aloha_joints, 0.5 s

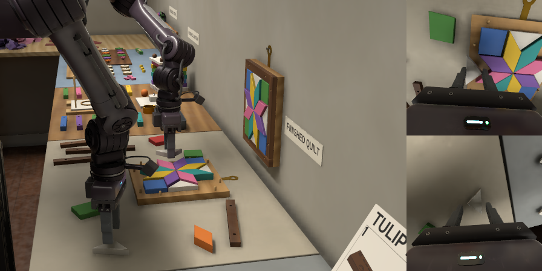R joints 36 80 -100 119 -31 -34 -53, 194 -317 46, 0 0 -100, -28 -96 0, 54. L joints 60 29 -101 91 -64 -26 -31, 383 98 56, 0 0 -100, 1 -100 0, 37. Torso joints 891. Base. Camera 151 -1359 600, 21 92 -32, 98 -22 1
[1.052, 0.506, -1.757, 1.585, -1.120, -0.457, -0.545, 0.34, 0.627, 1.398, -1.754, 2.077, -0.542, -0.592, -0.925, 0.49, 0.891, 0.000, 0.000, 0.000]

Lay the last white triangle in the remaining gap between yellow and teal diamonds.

[1.021, 0.487, -1.776, 1.529, -1.066, -0.463, -0.588, 0.29, 0.588, 1.326, -1.772, 1.984, -0.463, -0.584, -0.972, 0.29, 0.891, 0.000, 0.000, 0.000]
